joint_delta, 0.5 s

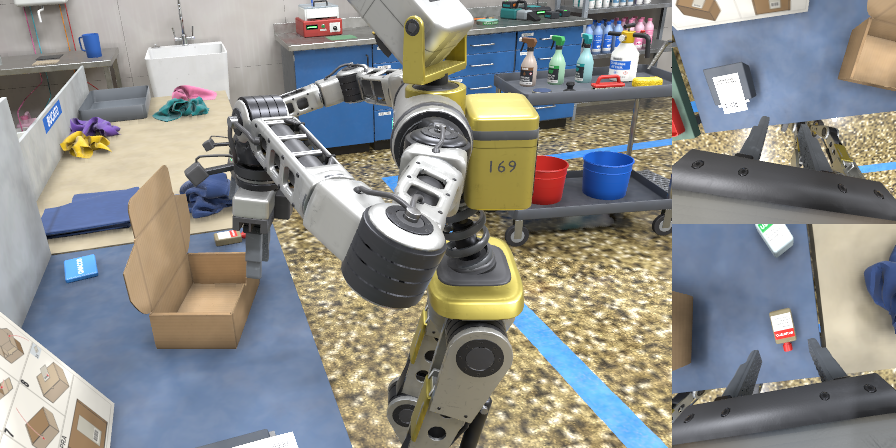R joints 81 59 -95 80 88 -62 -2, 532 -361 116, 23 11 -97, 40 -92 -1, 65. L joints 98 83 -75 137 101 -101 54, 301 298 298, 13 0 -99, 1 -100 0, 41. Torso joints 460. Base. Camera 89 1034 703, 12 -90 -42, -99 -11 -5

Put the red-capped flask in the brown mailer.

R448460499443493549486500 L499499499499500500500500 B500500500
